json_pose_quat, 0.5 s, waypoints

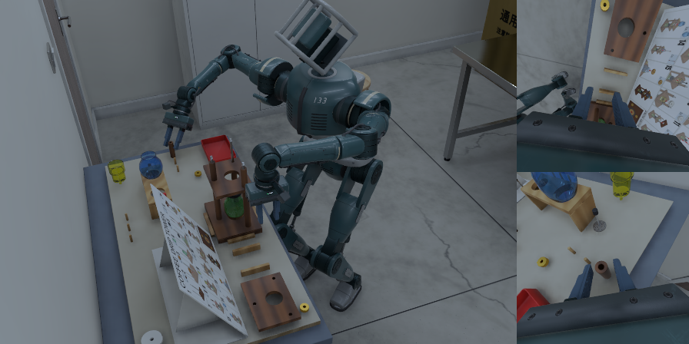R 394 -451 75, 68 19 -71, 25 -97 -1, 38. L 589 230 229, 0 0 -100, 87 -50 0, 36. Base. Camera 1401 988 1252, -57 -55 -61, -67 74 -5
{"right": {"position": [0.394, -0.451, 0.075], "rotation": [0.053, -0.916, -0.117, -0.379], "gripper": 0.038}, "left": {"position": [0.589, 0.230, 0.229], "rotation": [0.003, 0.865, 0.501, 0.000], "gripper": 0.036}, "base": [0.000, 0.000, 0.000]}

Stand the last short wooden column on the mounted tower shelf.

{"right": {"position": [0.395, -0.451, 0.076], "rotation": [0.052, -0.916, -0.117, -0.380], "gripper": 0.010}}
